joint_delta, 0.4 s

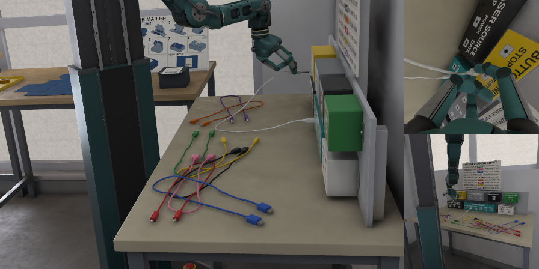R joints -96 31 63 -2 -93 45, 100 546 161, 43 52 -74, 47 57 67, 21, tips 0 29 105, 12 7 150, -11 6 150. Torso joints 834. Base. Camera 1424 -544 554, -83 46 -33, 51 86 -7

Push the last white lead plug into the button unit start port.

R513491525502483483485t500500500i483490489m517490489 B500500500
